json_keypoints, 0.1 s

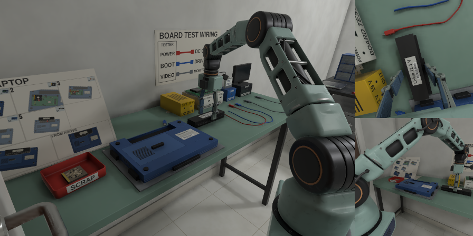R 456 -459 40, 0 -1 -100, -94 34 0, 70. Base. Camera 122 442 440, 44 -80 -42, -87 -49 3
{"arm": {"points": [456.3, -458.3, 159.5, 498.7, -474.2, 39.6, 413.8, -443.8, 39.4]}, "base": [0.0, 0.0, 0.000]}

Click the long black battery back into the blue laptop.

{"arm": {"points": [456.3, -458.4, 159.6, 479.8, -467.3, 39.6, 432.5, -450.5, 39.6]}}
